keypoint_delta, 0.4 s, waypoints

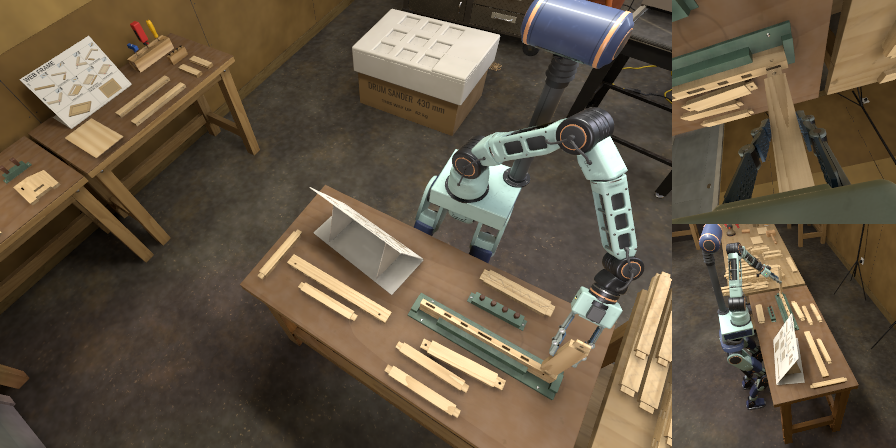R 504 1139 289, -41 71 -58, 82 0 -58, 44. Base. Camera 1353, -9 83 55, 99 11 0

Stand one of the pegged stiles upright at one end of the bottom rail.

R501509501508499494492499505 B500499500
